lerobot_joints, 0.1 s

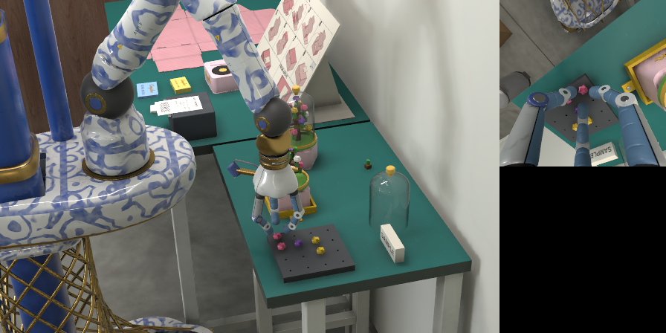R joints 31 28 -9 122 8 31 -71, 361 -237 51, -1 1 -100, 90 43 0, 23, tips 0 -19 147, 17 10 147, -17 10 147. Torso joints 524. Base. Camera 89 -1597 1053, 14 84 -53, 98 -19 -5
{"j1.pos": 30.5, "j2.pos": 28.4, "j3.pos": -9.0, "j4.pos": 121.8, "j5.pos": 8.5, "j6.pos": 30.7, "j7.pos": -71.2, "grip.pos": 16, "thumb_x.pos": 0.0, "thumb_y.pos": -19.3, "thumb_z.pos": 146.9, "index_x.pos": 16.9, "index_y.pos": 10.1, "index_z.pos": 146.9, "middle_x.pos": -17.0, "middle_y.pos": 9.9, "middle_z.pos": 146.9, "t1.pos": 524.5, "forward.pos": 0.0, "left.pos": 0.0, "turn_left.pos": 0.0}

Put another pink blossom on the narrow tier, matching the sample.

{"j1.pos": 31.1, "j2.pos": 30.6, "j3.pos": -8.3, "j4.pos": 122.0, "j5.pos": 9.0, "j6.pos": 28.3, "j7.pos": -71.7, "grip.pos": 16, "thumb_x.pos": 0.0, "thumb_y.pos": -19.5, "thumb_z.pos": 147.0, "index_x.pos": 16.9, "index_y.pos": 10.0, "index_z.pos": 146.9, "middle_x.pos": -17.3, "middle_y.pos": 10.0, "middle_z.pos": 147.0, "t1.pos": 524.5, "forward.pos": 0.0, "left.pos": 0.0, "turn_left.pos": 0.0}
